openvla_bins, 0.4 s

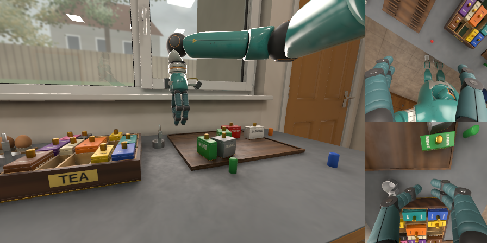R -15 -6 457, 1 99 12, 34 11 -93, 18, tips 0 -18 145, 12 17 146, -12 17 147. L -378 -220 36, 0 99 16, 69 -12 71, 126, tips 0 75 145, 12 -74 147, -12 -74 147. Base. Head -46 9. Camera 205, 0 -99 -16

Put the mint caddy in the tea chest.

193 128 129 129 119 127 36 128 128 128 128 128 128 128 128 128 128 128 128 128 128 128 255 128 128 128 128 128 128 128 128 128 128 128 128 128 128
